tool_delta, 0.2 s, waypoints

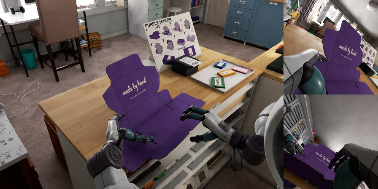R 186 601 655, -65 52 55, -40 -85 34, 79, tips 22 -6 153, 30 93 154, 6 93 154. L -24 603 648, 70 39 60, 66 -3 -75, 119, tips 21 28 144, 30 -143 145, 6 -145 145. Base. Camera 652, 0 57 82, 100 0 0

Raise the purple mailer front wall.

R499496501501500500492t500509500m500500500 L500500499499500500500t500501500i500500501m500500500 B499501500
